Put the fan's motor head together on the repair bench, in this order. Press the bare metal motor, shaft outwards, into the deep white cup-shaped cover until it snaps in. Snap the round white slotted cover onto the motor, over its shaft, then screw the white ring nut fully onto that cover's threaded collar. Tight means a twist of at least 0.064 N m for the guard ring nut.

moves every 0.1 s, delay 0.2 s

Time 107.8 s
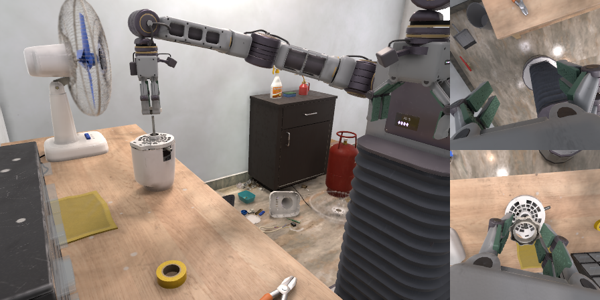C520 R442554485500600499518499402055e531515531 L580540388500600500449500586112e662505334

R503498500
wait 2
R503503500500497500500
R503509500500494500500
R503521500500494500500
R502529501500496500500
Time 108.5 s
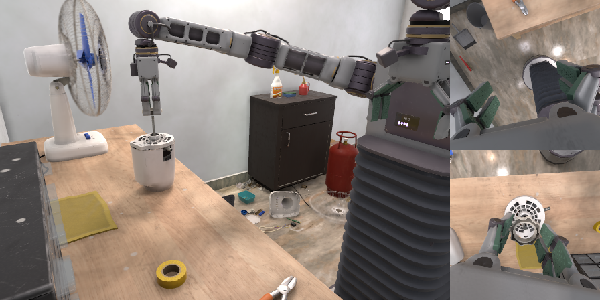C520 R443555485500600499521499402055e531515532 L580540388500600500449500586112e662505334

R502531501
R502525500
R502517500500500501500
R502511499
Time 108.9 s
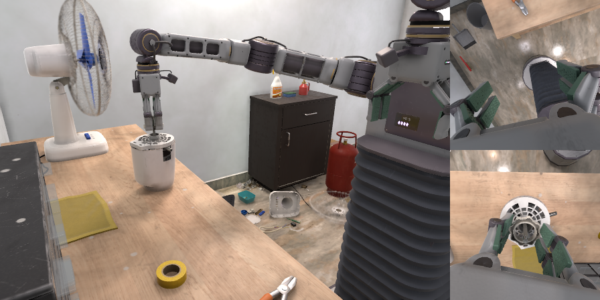C520 R443567485500600500526500403055e530520535 L580540388500600500449500586112e662505334

R502508500
R502507500
R502504500
R502503500500501500500
